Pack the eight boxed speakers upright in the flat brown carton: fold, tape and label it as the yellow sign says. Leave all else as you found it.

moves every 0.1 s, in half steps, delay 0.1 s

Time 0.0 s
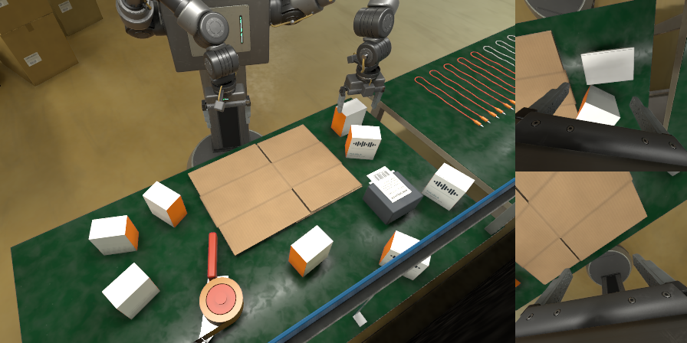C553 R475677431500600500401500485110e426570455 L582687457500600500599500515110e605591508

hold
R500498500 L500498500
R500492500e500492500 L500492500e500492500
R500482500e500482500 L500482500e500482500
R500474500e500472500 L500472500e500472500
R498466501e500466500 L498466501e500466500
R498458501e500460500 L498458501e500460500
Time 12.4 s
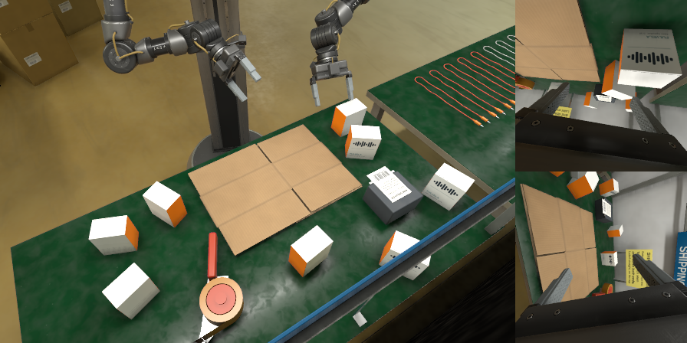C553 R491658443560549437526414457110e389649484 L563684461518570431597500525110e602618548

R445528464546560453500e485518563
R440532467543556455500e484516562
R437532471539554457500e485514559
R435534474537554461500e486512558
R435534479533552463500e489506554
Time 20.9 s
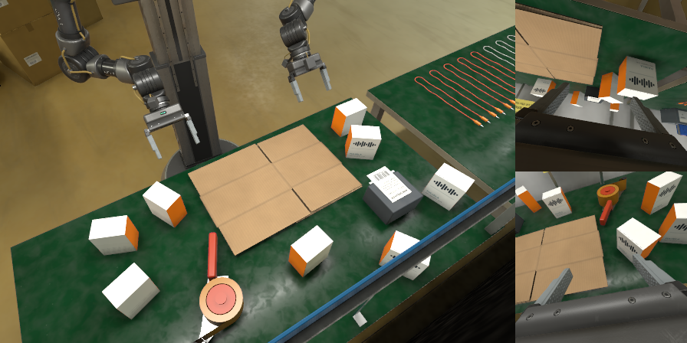C553 R440683408539564434414500450110e354653479 L548684471536571439586500551110e561618566

hold
hold
hold
hold
hold
hold
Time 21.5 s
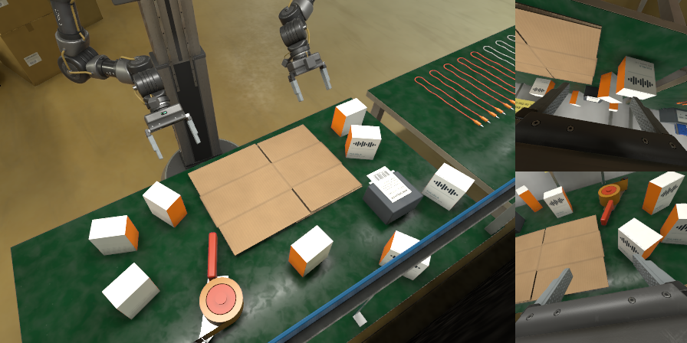C553 R439683408539564434414500449110e353653479 L548683471536571439586500551110e561618566

hold
hold
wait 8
R499518498500500500460 L499512498500500500460
R497538495500500500460 L501530497500500500460
R492570491500500500460 L501558494500500500460
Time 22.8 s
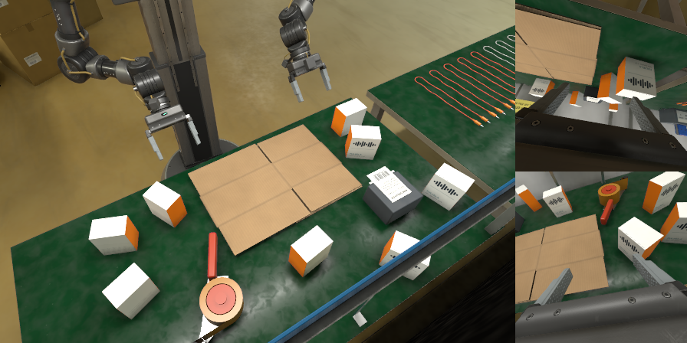C553 R439687408539564434414500450099e352653478 L548686471536571439586500551105e560619566

R490594487500502500460 L502580492500502500460
R489610486500502500460 L502596492500502500460
R490606487500500500460 L502598492500502500460
R493590493500500500460 L501590494500500500460
R497570499502500499460 L501574497500500500460e475530478
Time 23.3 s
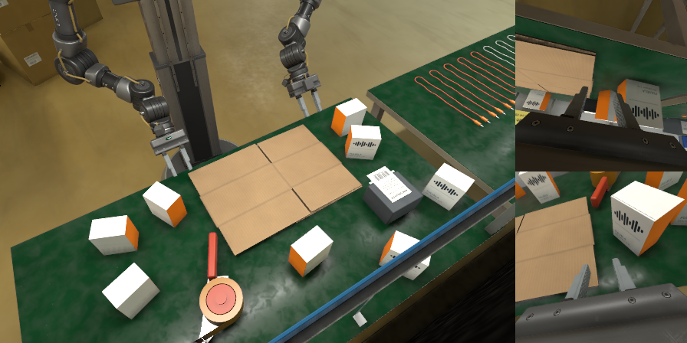C553 R437711405538564433413500450027e353653476 L549708469536570439587500550033e553629562

R505546504 L499558498500500500467
R509528506 L498546497
R509514506 L492530491
L487514487
L484504486
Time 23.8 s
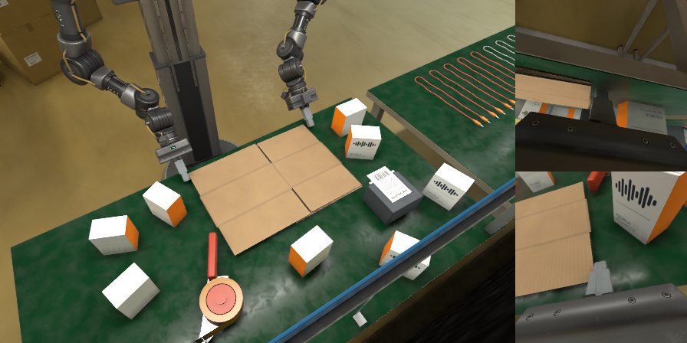C553 R438718406538564434413500450000e356653476 L548719467536570438587500550000e548634558

L483500487
L486496492
L492492495
L496484498
L495476496
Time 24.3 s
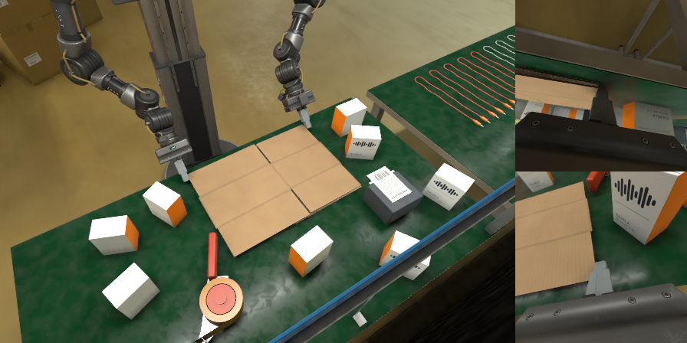C553 R438718405538564433413500451000e356653476 L545717466536571439587499550000e547635557

L492470495
L490466495
L487464494
L484464493
L480464491
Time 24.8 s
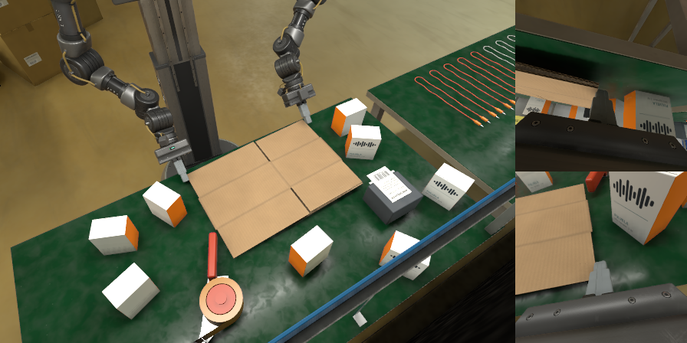C553 R437718405537564433413500451000e356653476 L544710465537571439586498550000e549633558

L479462489
L478456488498502504500e513490499
L475450487495502508500
L472442485489504516500
L469436484483504525500
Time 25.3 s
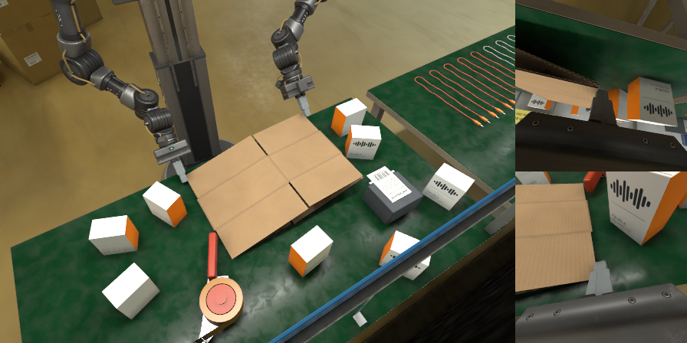C553 R437718405537564433413499451000e356653476 L542698463535570438586502551000e552630559

R514496508 L469432484472502531500
L466434483463500532500
L462430481459496521500
R510498505 L457428480461494505500
L451430478468492482500
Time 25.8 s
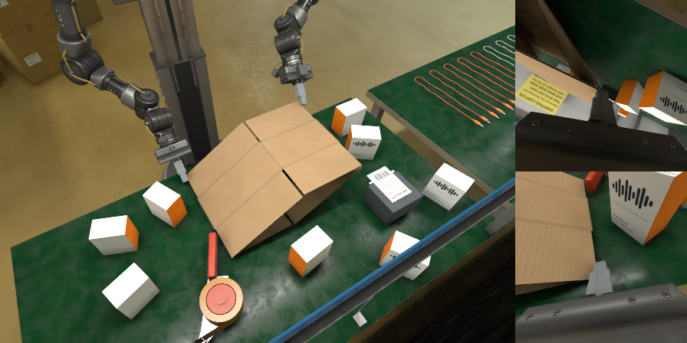C553 R437718405537564433413499451000e356653476 L535681459526556421582531548000e553627565

R508498505 L449434478473492467500
L445438475479492459500
R504498502 L442442470482494455500e380572478
L440446467489496455500e390562467
L438452465496500455500
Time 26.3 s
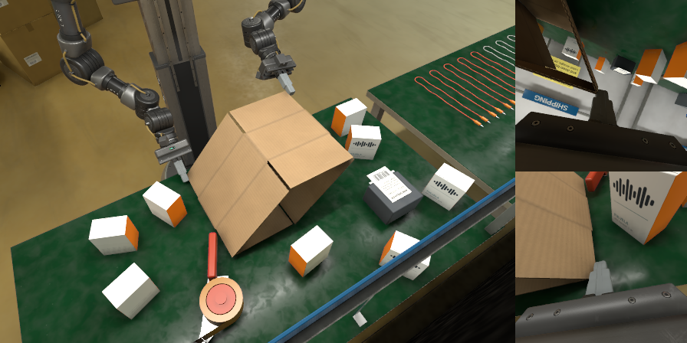C553 R437718405537564433413500451000e356653476 L523666454546529416586511550000e524645563

R503498501 L438458465508502455500
L438464465517502454500e392534470
L438468465522502456500e389528470
L438472465525502456500e387520469
R501496502 L437476463526502455500e390512467
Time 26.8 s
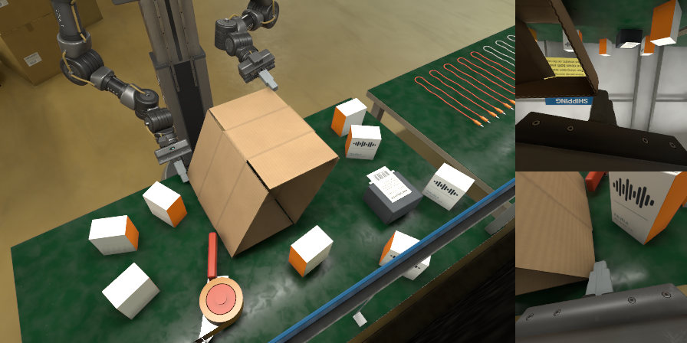C553 R437718405538564433413500451000e356654476 L509656446555519418583472549000e498653555

L436482462528502457500e399506462
R503498501 L436486462528502457500e406502459
R502500499 L437490463529502459500e405496465
R502500499 L440494464527502460500e413492467
L447498467523502465500e436492465
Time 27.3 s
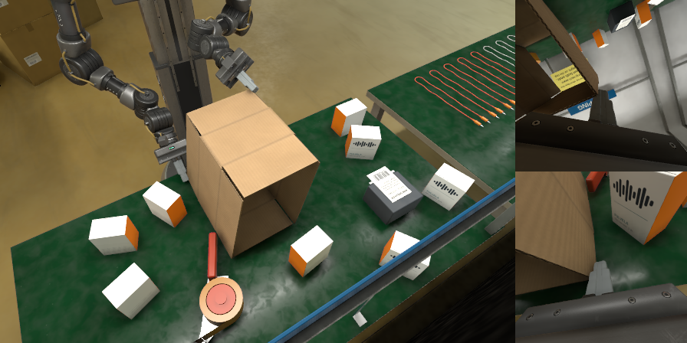C553 R437718405538564433413500451000e355654476 L494651437561515422565435539000e474653546

L460502473517502475500e466496467
R503500501 L475506483514500484500e488500472
R495498503 L490508492
R486496508
R473496529e469492514 L501508497503502501500
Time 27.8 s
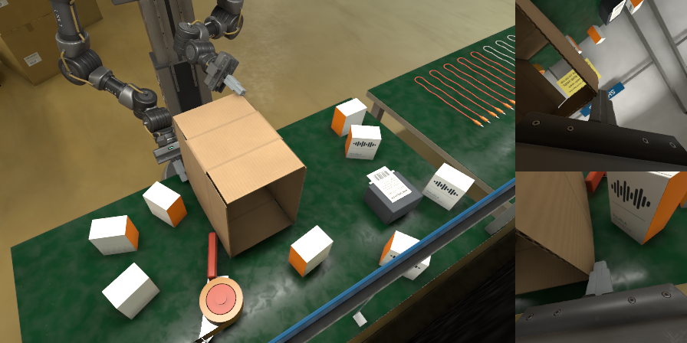C553 R436717406538564434413501450000e354653476 L488650434563512423555424533000e470652541

R466498547498500501540e461490529
R465494557496500498540
R474484549490500495540
R490460530477500486540
R506436510464500480540
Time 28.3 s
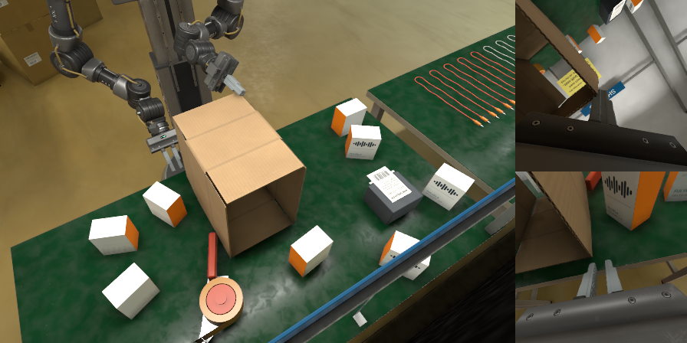C553 R429713417541557429413501450031e345651485 L488650434563512423555423533000e470652541

R514420496456500475540
R517416497453500473530
R516414495452500471500
R517416497453502473500
R514430496460502478500e518506503
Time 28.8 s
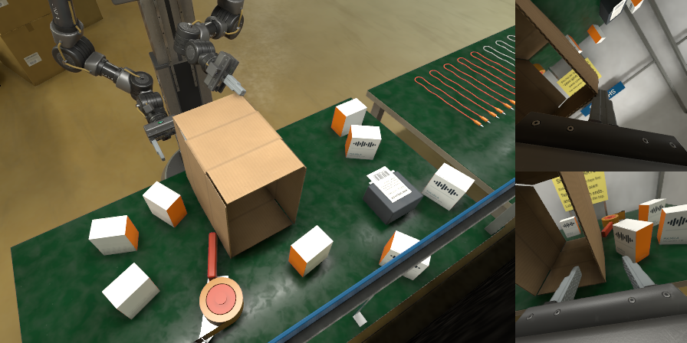C553 R432693417549516414413500450075e346651491 L488650434563512423555423533000e470652541

R511446498469500484500
R505470497482500490500
hold
hold
hold
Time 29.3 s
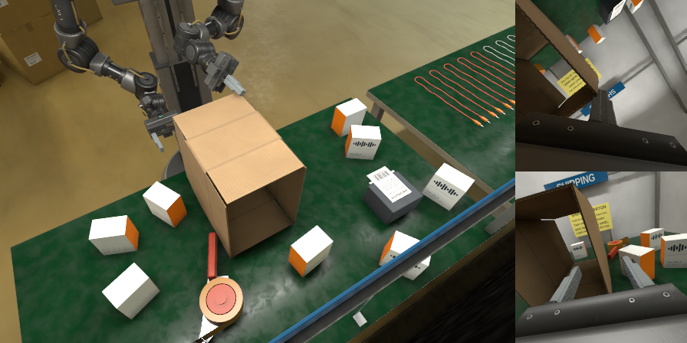C553 R434686417549500413413500451075e349651491 L488650434563512423555423533000e470653541

hold
hold
R502502496
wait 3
R508500486500500500475
R515500472499500503500
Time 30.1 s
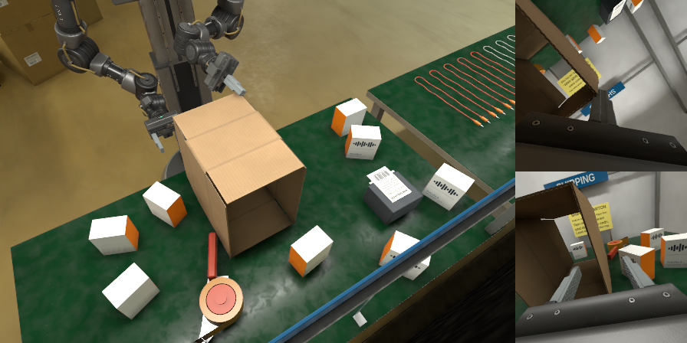C553 R434686416550500413413500450075e349652490 L488650434563512423555423533000e470653541

R523500457
R528500450498500504500
R531500448498498504474
R531502451
R522502460
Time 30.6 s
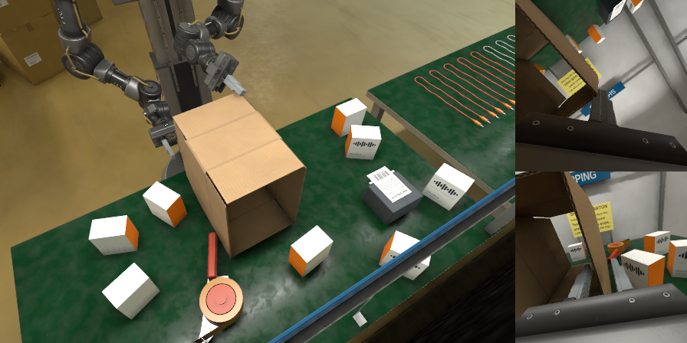C553 R441686405550499413413497450033e355654482 L488650434563512423555423533000e470653541

R517500471500500500466
R510500482
hold
hold
hold
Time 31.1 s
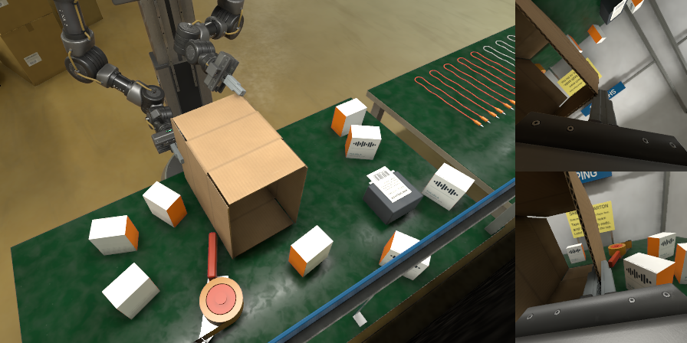C553 R443686401550499414414497450003e358654480 L487650433562512423555423533000e470653541

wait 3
L504506500
L512502504
L519498512e500498519
L521498522e491494534
R499502498502502499500 L512498535e491492543
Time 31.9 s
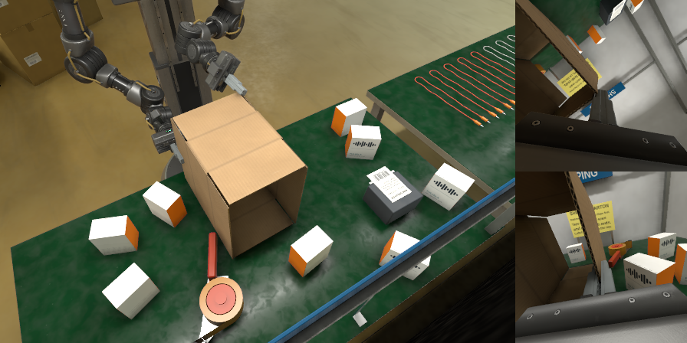C553 R443685401550499414414496450003e358654480 L490650435562513423556423532000e470652544

L493500549
L476506560498500501540
L469520557494500506540
L472532543489500512540
L481548519479502523540
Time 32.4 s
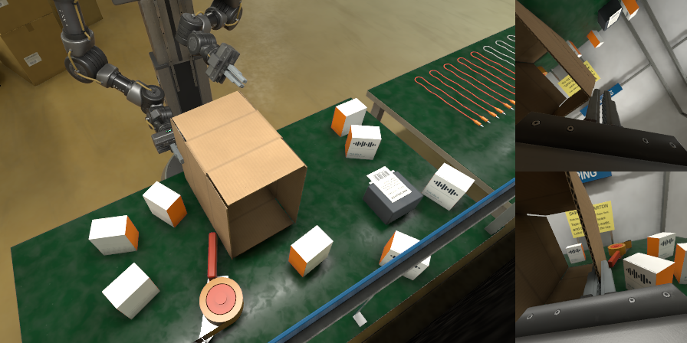C553 R443686401550499413413497450003e358654480 L486652447562513423558426534021e468649557

L487562498469504533540
L491572489464506541533
L490572487464506541500
L490572487464506541500
L489570486464506541500
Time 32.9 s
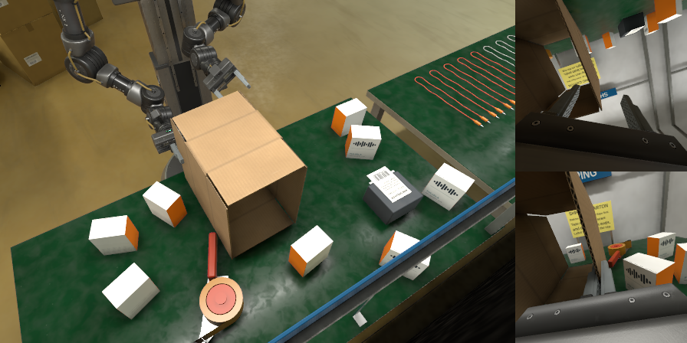C553 R443685401550499413413496450003e358654480 L483668447556508417577457547075e472650558

L490570487464506541500
L492568486465504538500
L494560490472504534500
L493544493478504525500
L496524498488502515500
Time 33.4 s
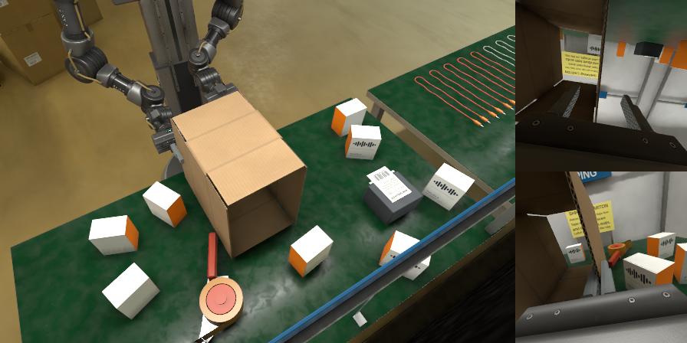C553 R443685401550499413413497450003e358654480 L481684444551501414586497550075e469651553

L499508498
hold
hold
hold
L506498487500500500475
L514496473
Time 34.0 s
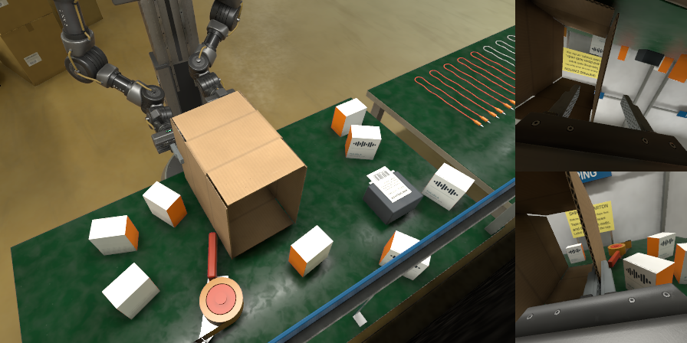C553 R443686401550499413413497450003e358654480 L480686444550500413586503550075e469651552

L523494457
L528492450502500499474e522510463
L530492446e524510459
L529492449
L524498459
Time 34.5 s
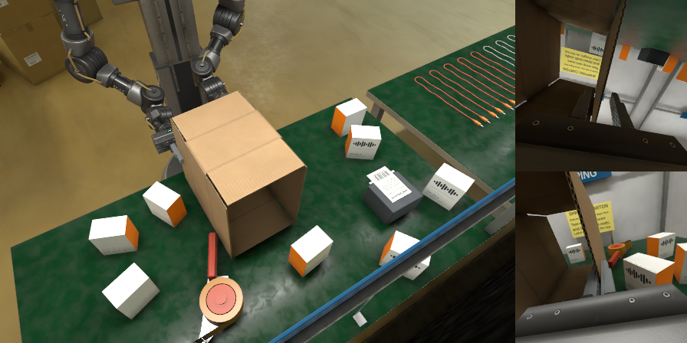C553 R443685401550499413413497450003e358654480 L487684433550500414586502550034e473653543

L518498468
L510500482
hold
hold
L500500500500500500466
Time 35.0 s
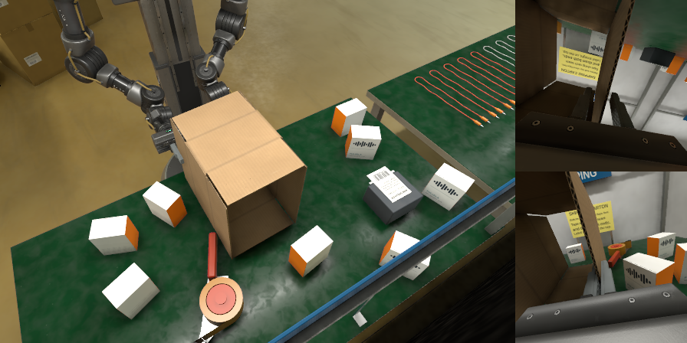C553 R443686401550499413413497450003e358654480 L490684427550500414586502550034e474653539

hold
hold
hold
hold
hold
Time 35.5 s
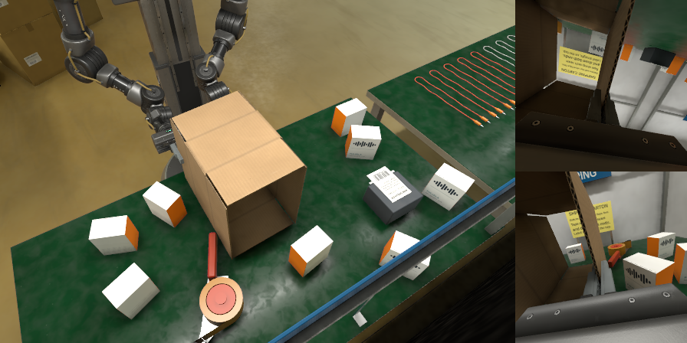C553 R443686401550499413413497450003e358654480 L489684427550500413587503550003e474653539

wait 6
R503502501503500498500 L503500501502500496500
R507502503505500492500 L507500503506500491500
R514502508509500485500 L514502508510498482500
R522504512515500479500 L522506512514498477500
R527506516516500473500 L527510516516498473500
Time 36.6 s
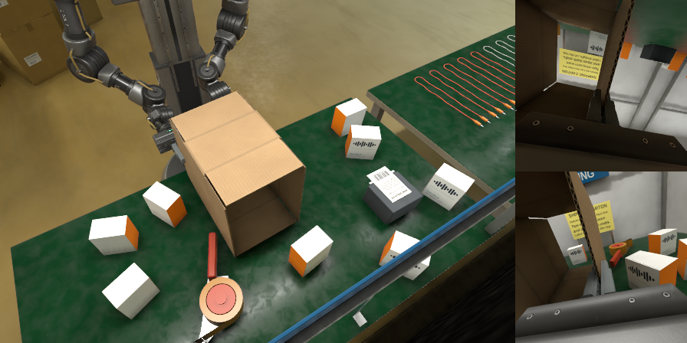C553 R445686402550499413413507450003e360654482 L491684428550500413586493550003e476654540

R529508517519498470500 L530512519519500470500
R530510519520498468500 L532516520519500467500
R530512519520500468500 L532518520519500467500
R532516520520500468500 L530518519519498467500
R533516519520500468500 L532518520519498467500
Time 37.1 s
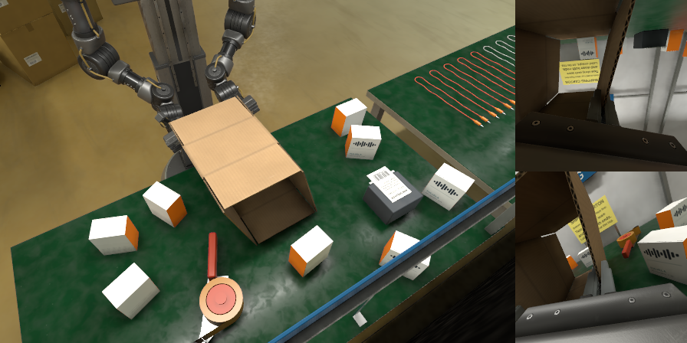C553 R452688406550499413419536453003e368655487 L499687433550499413581463546003e483655543

R533514519520500468500e534500514 L533516519520498468500
R533510519520500468500 L533512519519500470500
R534506517519500470500 L533508519518500468500
R535504518518500468500 L534506521518500468500
R533508519517500471500 L533508522516502469500
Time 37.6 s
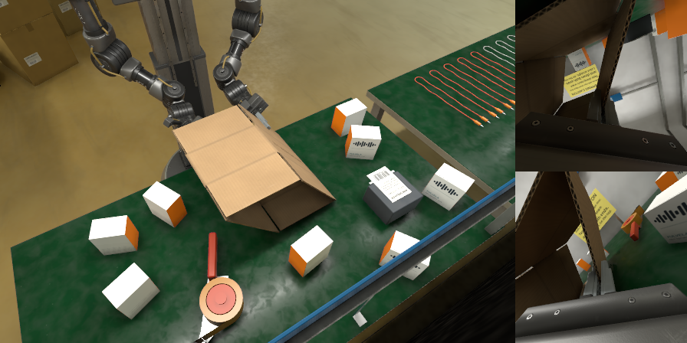C553 R461691411550500414433564461003e377655491 L507690438551501414567436539003e491655546

R529508517515500474500 L529510520514502473500
R522510512510502482500 L521510515509502480500
R515506505507500489500 L515506509506500487500
R507494500501500494500 L508502505501502494500
R502484499496500505500 L502494503498502504500
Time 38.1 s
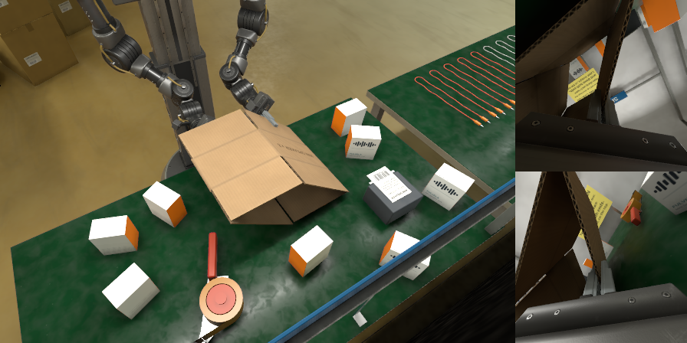C553 R466693414550500413441573467003e384654494 L512692440551500414559427534003e494654547

R499474498489500516500 L499484503489502516500e514498510
R499466498483500529500 L499472503483502529500
R500454496482500539500 L501456497480500540500
R503442489485498544500 L505444492482500544500
R503430486491498546500 L507428489489498547500
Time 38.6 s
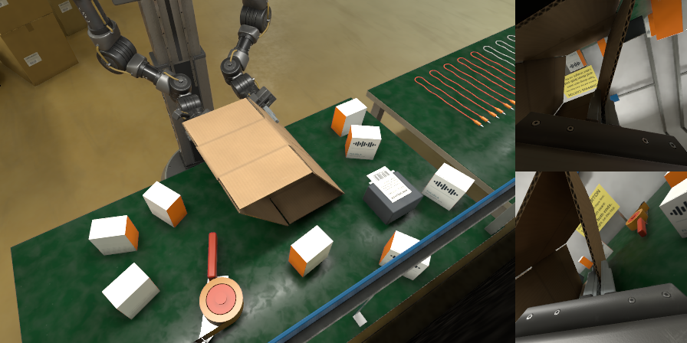C553 R466684413550504413425551459003e377655492 L513684440550504414575449541003e497654552

R505420485496496547500 L509420488496498547500
R504418483500490545500e472502470 L511416488502500548500
R503422482502484541500e475502459 L514420489504504549500
R501430478503476536500 L517426489504508549500
R499434475504472533500 L519432488503512547500
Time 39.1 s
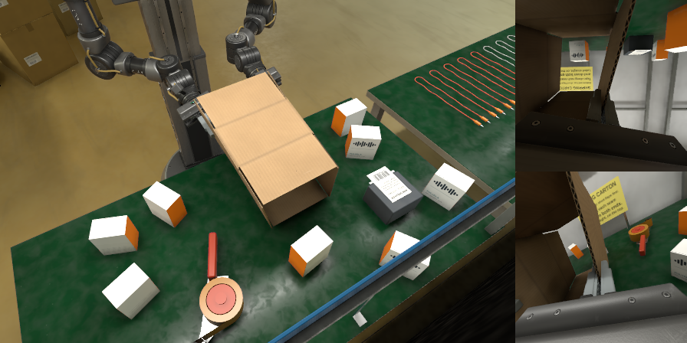C553 R467665409555525420417520449003e370655483 L515665437542528414591484539003e505652556

R499440475508466528500 L521440489503514547500e607480495
R499442475511464526500 L521446489502516546500
R500452477515466517500 L520454490504518537500
R500462477519472507500 L516464492507518526500
R501468478520474502500 L515466493508520521500
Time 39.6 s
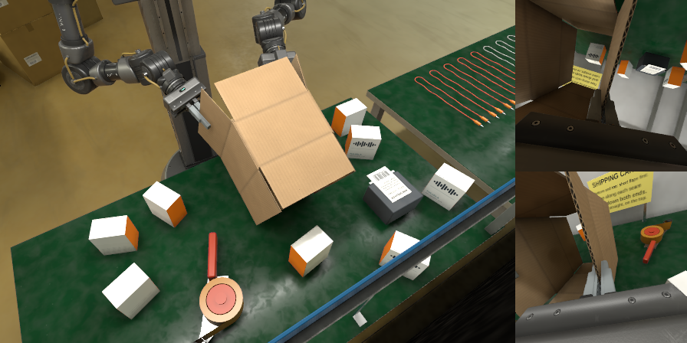C553 R467652403569544442431513429003e359651457 L520653435518543412595515526003e537642553

R499468479521476499500 L512468493507520519500
R499474479522476498500 L515472493510520520500
R498476478525476499500 L515476493510520520500
R500476474529472498500 L519474493511520526500
R502474468537470498500 L521472492513522532500
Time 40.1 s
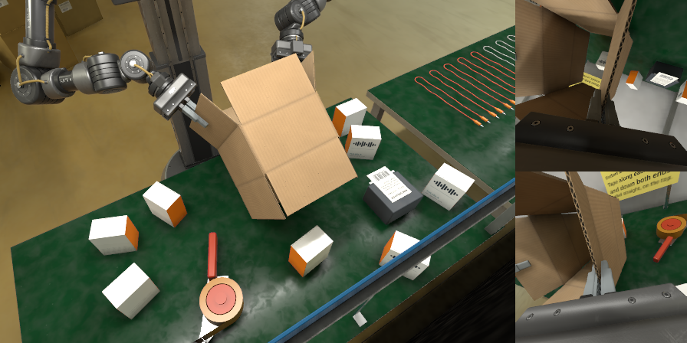C553 R467645397578553466446528420003e350631422 L524646433495552414594530513003e571614544

R504474465542470500500 L523472491516520537500
R505476462546472502500 L521476489519518538500
R510480459547476504500 L519478486521512538500
R514484458547482508500 L518482484526506538500
R519490458546488517500 L516488481531498535500
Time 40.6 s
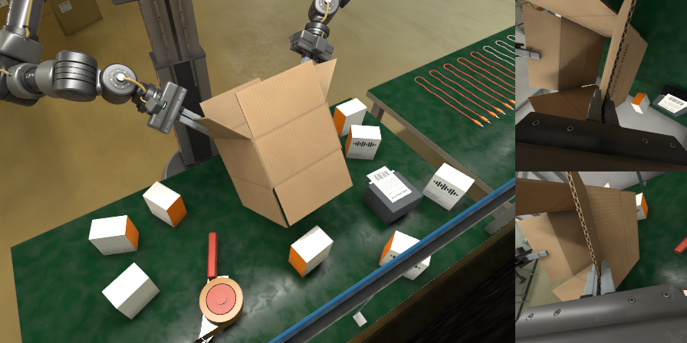C553 R469641388579561506463556426003e358613403 L529641430467560427582557510003e580597537

R521494459542492526500 L514494477536492532500
R526502463534496533500e597416447 L510502475541488524500
R529508468527500540500e603400453 L506508475544486515500
R530512472517502543500e612390461 L502512473546486507500
R529514475511502545500e625390477 L500514469548488501500
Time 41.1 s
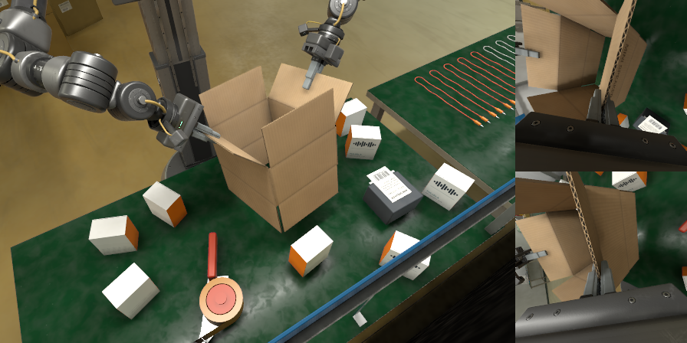C553 R475642380557577527447560440003e383591390 L532642424462577449569560540003e580593517

R530520477507500542500e639400501 L501520467543492497500e478470382
R531524478504500540500e656412524 L502522466539494495500e475462388
R523524484501500528500e622444530 L504524476527496495500e479472428
R512522493500502514500e565478521 L501524490e486494466
R500518500499502503500 L498520501
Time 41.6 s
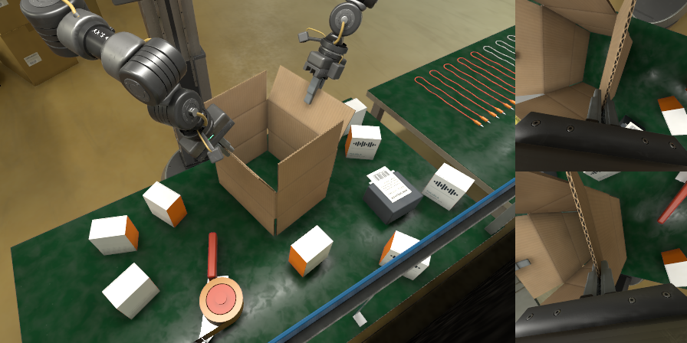C553 R482648375533590529432544441003e413573394 L533648418467590472568543559003e575587494

hold
hold
hold
hold
hold
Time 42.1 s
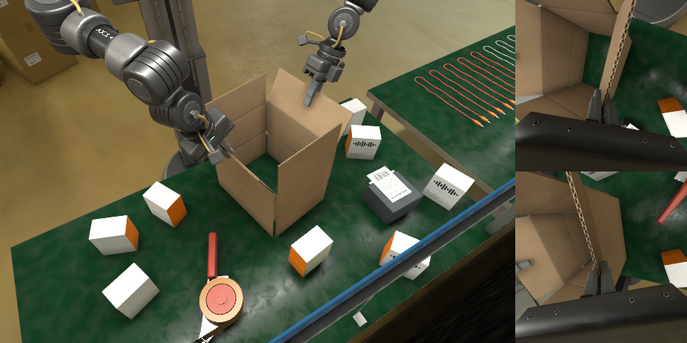C553 R481648375534590529432545441003e412574394 L532649418467590472568544559003e575588495

R500500500500500500500
hold
hold
hold
hold
hold
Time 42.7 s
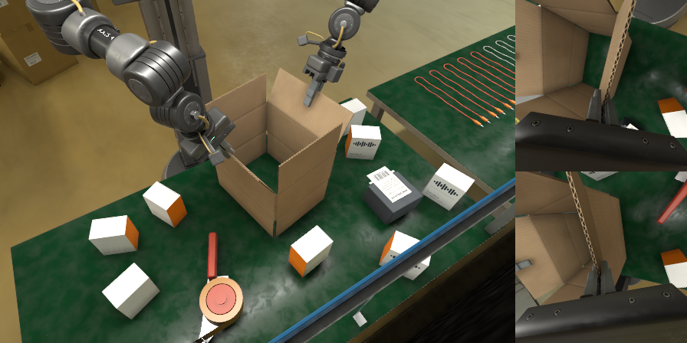C553 R481648375534590529433545441003e413574394 L532649418466590472568544559003e575588495

hold
hold
hold
R500500500500500500527 L500500500499500498527
hold
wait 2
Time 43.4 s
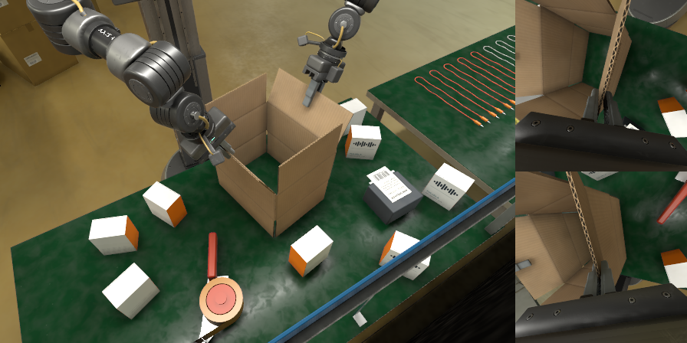C553 R481648375534590529433545441015e413574394 L532649418467590472568544559026e575588495

hold
hold
hold
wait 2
R497494499 L501492502
R493486497 L505482504e507482503
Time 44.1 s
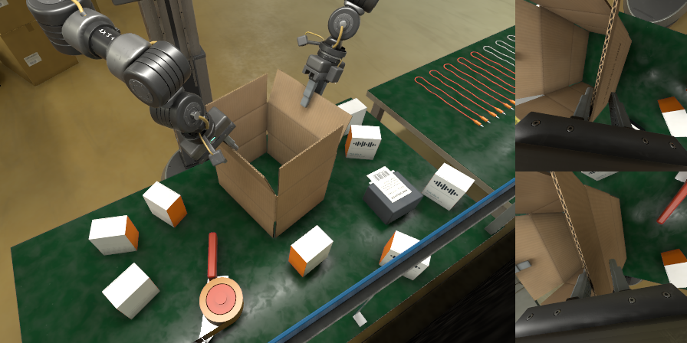C553 R481648375534590529433545441030e413574394 L532648418467590471568544559030e575588495

R490470492e485476491 L510466508e512468509
R486456490498500501500e480462487 L513456513e518452510
R484448489e477454486 L514448515e519446512
R483444487e479454489 L516444514e518442514
R485452488e483458492 L513452513e513452513
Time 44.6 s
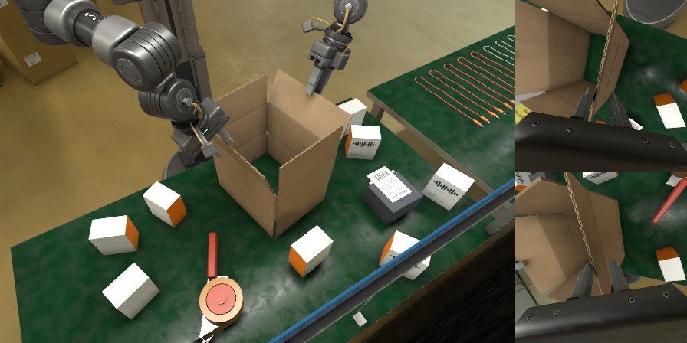C553 R478638372533590528432544441030e408565391 L536638421467590471568544558030e579576498

R488464491e488468496 L511464510e511462510
R493476497e493480497 L505474504
R497478499e493482500 L503478501
R494480513497490499500e482474494 L496482498496510498500
R487476532490474499540e471460492 L491480494492524495500e501474494
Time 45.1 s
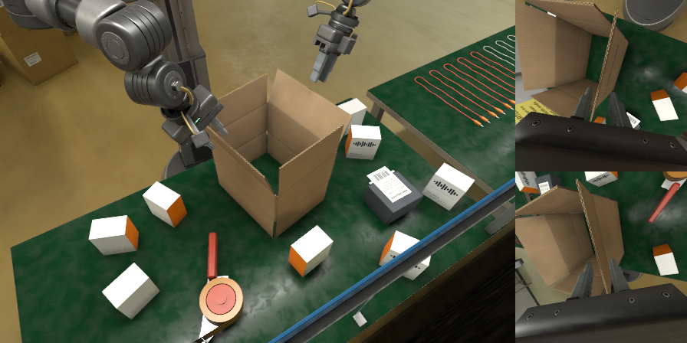C553 R476631372533590528434543439030e405558390 L537631422467590471570544557030e580570499

R477480561486460500540e456462490 L484482489488540491500e494470487
R468488588481450500540e449472487 L480486487483550487470e496472482
R461496604480446498540e450482488 L473494484482554486500e491490475
R459500612480442498537 L471496480482556486500e487494471
R458502615478442499500 L469498477482556486500e484492467
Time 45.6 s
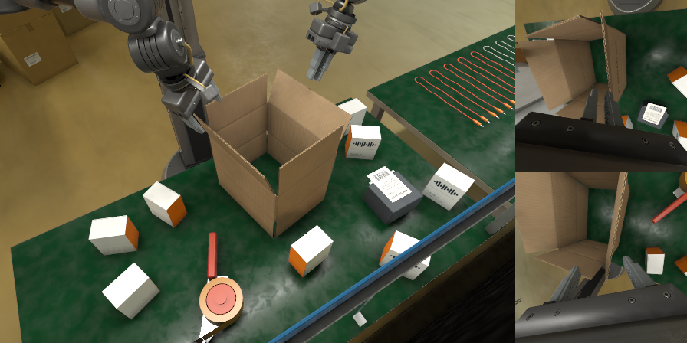C553 R469628393522594525465532412091e393552387 L532628418465590473590541518000e579566494

R460502614478442499500 L468498475480556487500
R462500613478442499500 L468498475480556487500
R463500615479442501500 L466498476480556487500
R461500616479442501500e534474509 L466498476480556487500
R464500616480442498500e551468518 L465498474480556487500
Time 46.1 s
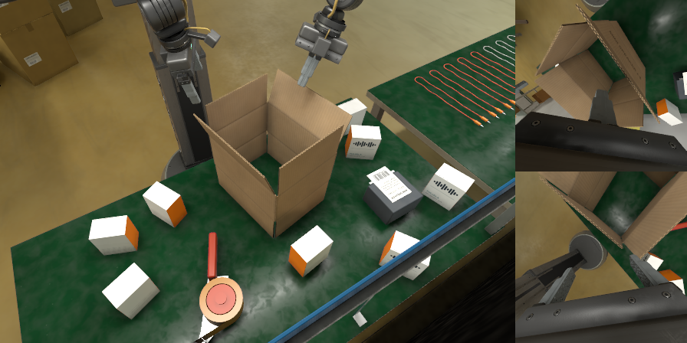C553 R459628421513598515513513402099e395547388 L524628412462589476590529466000e574563485

R465500606480444498500e561450526 L467500473482556486500
R470504592483450499500e566454530 L466502476482554486500
R476504564487462501500e556470526 L469500477480554487500
R486504542492476503500 L468498475480556487500
R494502518 L468500475480556487500
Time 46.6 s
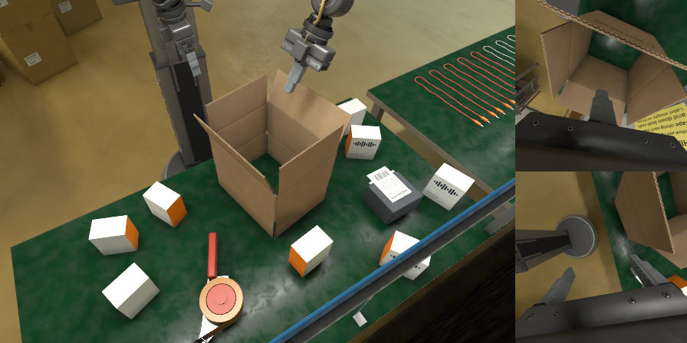C553 R452629441509599505548500412099e409539394 L516628406462590479565510425000e568560476

R499502506500496500500 L465500474482556486500
L467500473481556484500
L467498473479556485500
R498500501 L466500476480556487500
L467500478480556487500
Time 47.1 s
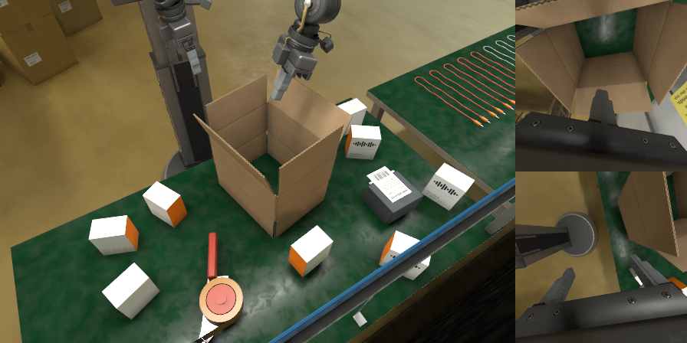C553 R452629442509599505550500413099e410539394 L507628400464591482522490403000e560557467

L468500475480556487500
L470500474482556486500e464476468
L467500473482556486500e458474467
L466498472480556487500
L465500474480556487500
